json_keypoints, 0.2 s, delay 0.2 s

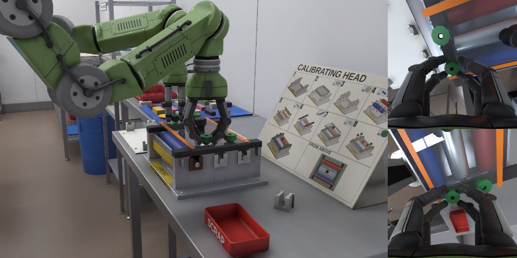R 455 -125 118, 0 0 -100, 95 -31 0, 18, tips 18 -17 147, 18 17 147, -18 17 147, -18 -17 146. L 457 95 119, -1 0 -100, -31 -95 0, 18, tips 18 17 147, 18 -17 147, -18 -17 147, -18 17 147. Base. Camera 98 -925 381, 36 89 -27, 93 -38 0
{"right": {"points": [455.0, -124.7, 238.0, 436.4, -119.0, 118.0, 472.8, -131.0, 117.9], "thumb": [18.2, -16.9, 146.8], "index": [18.4, 17.4, 147.0], "middle": [-18.4, 16.9, 146.6], "ring": [-18.4, -17.1, 146.5]}, "left": {"points": [458.1, 94.4, 239.0, 451.3, 76.8, 119.0, 463.2, 112.6, 119.0], "thumb": [18.1, 16.8, 146.6], "index": [18.4, -16.9, 146.8], "middle": [-18.4, -17.2, 146.7], "ring": [-18.4, 17.2, 146.8]}, "base": [0.0, 0.0, 0.000]}

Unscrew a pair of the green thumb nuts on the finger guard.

{"right": {"points": [454.6, -125.3, 237.7, 446.8, -117.8, 117.7, 462.3, -131.3, 117.6], "thumb": [18.2, -7.3, 144.8], "index": [18.4, 5.2, 144.1], "middle": [-18.4, 6.3, 143.6], "ring": [-18.4, -6.5, 143.5]}, "left": {"points": [458.5, 95.0, 239.3, 450.1, 86.9, 119.4, 464.2, 103.0, 119.3], "thumb": [18.1, 8.0, 144.6], "index": [18.4, -5.3, 143.8], "middle": [-18.4, -5.7, 143.7], "ring": [-18.4, 5.6, 143.8]}, "base": [0.0, 0.1, 0.000]}
